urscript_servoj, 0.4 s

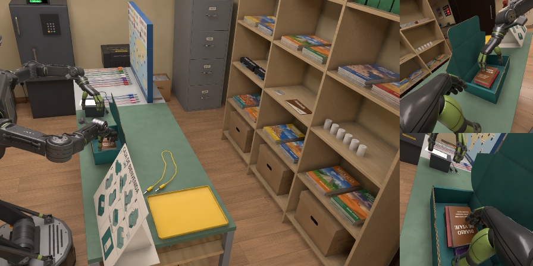R joints 84 39 -98 96 92 -38 5, 497 -44 914, -11 16 -98, 61 79 6, 81, tips 15 -1 125, 21 94 126, 4 94 125, -13 95 122, -27 95 107. L joints 62 68 -59 108 104 -54 -3, 460 206 1000, -12 -35 -93, -77 62 -13, 80, tips 15 1 124, 21 -94 126, 4 -95 125, -13 -94 122, -28 -96 107. Torso joints 427. Base. Camera 372 -1543 1899, 34 78 -52, 93 -36 7
servoj([1.4682, 0.6769, -1.7104, 1.6812, 1.6064, -0.6546, 0.0805]) # right
rq_move(41) # right
set_thumb([0.015, -0.001, 0.125]) # right
set_index([0.021, 0.094, 0.126]) # right
set_middle([0.004, 0.094, 0.125]) # right
set_ring([-0.013, 0.095, 0.122]) # right
set_little([-0.027, 0.095, 0.107]) # right
servoj([1.0738, 1.1817, -1.0278, 1.8802, 1.8120, -0.9347, -0.0500]) # left
rq_move(42) # left
set_thumb([0.015, 0.001, 0.124]) # left
set_index([0.021, -0.094, 0.126]) # left
set_middle([0.004, -0.095, 0.125]) # left
set_ring([-0.013, -0.094, 0.122]) # left
set_little([-0.028, -0.096, 0.107]) # left
set_torso([0.427])
set_base([0.000, 0.000, 0.0000])

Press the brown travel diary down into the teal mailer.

servoj([1.4795, 0.6360, -1.6947, 1.5712, 1.8223, -0.7664, -0.0276]) # right
rq_move(42) # right
set_ring([-0.013, 0.096, 0.122]) # right
servoj([1.0650, 1.2392, -1.0615, 1.9108, 1.7750, -0.8068, 0.2205]) # left
set_thumb([0.015, 0.001, 0.125]) # left
set_index([0.021, -0.094, 0.125]) # left
set_middle([0.004, -0.094, 0.125]) # left
set_ring([-0.013, -0.095, 0.122]) # left
set_base([0.000, 0.000, -0.0001])
